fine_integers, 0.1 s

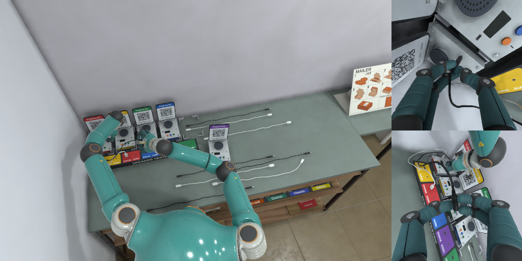R 496 325 246, 45 71 -54, 76 1 65, 6, tips 0 -14 129, 12 8 131, -12 10 130. L 575 573 86, -3 46 -89, -58 -73 -36, 0, tips 0 4 145, 12 -9 147, -12 -1 147. Base. Camera -236 -95 1388, 59 10 -80, 16 -99 -1
49642,32523,24564,-15997,-21856,-14705,599,0,-1409,12923,1152,823,13078,-1151,976,13026,57464,57262,8640,-25587,8101,2427,0,0,376,14506,1151,-885,14735,-1151,-136,14689,0,0,0

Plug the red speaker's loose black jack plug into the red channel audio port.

49680,32568,24551,-15998,-21858,-14700,0,0,-1017,12722,1151,433,12846,-1151,632,12862,57353,57274,7785,-25599,8141,2473,0,0,-111,14318,1151,-181,14542,-1152,374,14480,-3,-23,2
